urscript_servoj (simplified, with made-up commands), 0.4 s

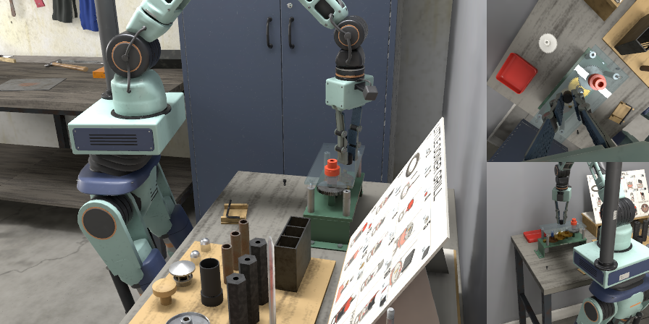R joints 1 37 -7 99 6 45 33, 540 -52 176, 0 1 -100, -70 -72 0, 21. Torso joints 417. Base. Camera 490 -1288 672, -15 91 -38, 99 14 -5
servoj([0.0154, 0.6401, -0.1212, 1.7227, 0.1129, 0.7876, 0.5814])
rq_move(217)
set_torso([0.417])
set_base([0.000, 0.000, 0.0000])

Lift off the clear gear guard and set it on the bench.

servoj([0.0064, 0.6206, -0.1284, 1.7153, 0.1036, 0.8165, 0.5906])
rq_move(255)
